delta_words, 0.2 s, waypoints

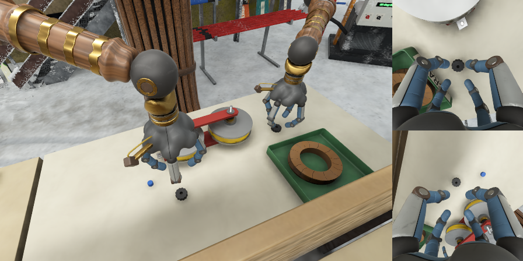R -82 457 307, 0 100 1, -13 -1 99, 59, tips 0 -39 179, 39 0 178, 0 39 179, -40 0 179. L 308 563 580, 0 100 0, -64 0 77, 59, tips 0 40 179, 40 0 179, 0 -39 179, -40 0 179. Base. Camera 627, -4 73 69, 100 6 0

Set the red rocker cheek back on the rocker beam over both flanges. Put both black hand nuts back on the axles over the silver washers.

R left 5 down 92 near 14 tipnear 1 ccw 25 open 1t500500500i501500500m500501500r500500500 L right 0t500499501i499500500m500500500r500500500 B501499500
